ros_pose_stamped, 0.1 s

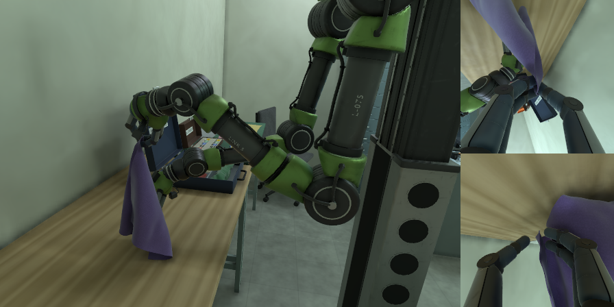R 610 53 894, 36 68 -64, -89 46 -1, 23, tips 0 -20 145, 12 19 146, -12 19 146. L 562 101 1149, 45 -49 -74, 89 15 44, 0, tips 0 3 145, 12 -3 147, -12 -3 146. Base. Camera 219 775 1356, 15 -94 -31, -98 -17 5
right_pose: {position: {x: 0.6095, y: 0.0532, z: 0.8940}, orientation: {x: -0.471, y: 0.775, z: 0.217, w: 0.363}}
right_gripper: {position: 0.0225}
right_thumb: {thumb_x: 0.0000, thumb_y: -0.0203, thumb_z: 0.1453}
right_index: {index_x: 0.0115, index_y: 0.0191, index_z: 0.1461}
right_middle: {middle_x: -0.0115, middle_y: 0.0195, middle_z: 0.1463}
left_pose: {position: {x: 0.5618, y: 0.1011, z: 1.1486}, orientation: {x: 0.651, y: 0.670, z: -0.021, w: 0.357}}
left_gripper: {position: 0.0000}
left_thumb: {thumb_x: 0.0000, thumb_y: 0.0033, thumb_z: 0.1453}
left_index: {index_x: 0.0115, index_y: -0.0032, index_z: 0.1475}
left_middle: {middle_x: -0.0115, middle_y: -0.0031, middle_z: 0.1460}
base: {forward: 0.0000, left: 0.0000, turn_left: 0.000}

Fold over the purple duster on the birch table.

right_pose: {position: {x: 0.6149, y: 0.0635, z: 0.8932}, orientation: {x: -0.471, y: 0.775, z: 0.217, w: 0.362}}
right_gripper: {position: 0.0227}
right_thumb: {thumb_x: 0.0000, thumb_y: -0.0203, thumb_z: 0.1459}
right_index: {index_x: 0.0115, index_y: 0.0193, index_z: 0.1462}
right_middle: {middle_x: -0.0115, middle_y: 0.0201, middle_z: 0.1465}
left_thumb: {thumb_x: 0.0000, thumb_y: -0.0274, thumb_z: 0.1239}
left_index: {index_x: 0.0115, index_y: 0.0236, index_z: 0.1313}
left_middle: {middle_x: -0.0115, middle_y: 0.0194, middle_z: 0.1325}
base: {forward: 0.0000, left: -0.0002, turn_left: 0.000}
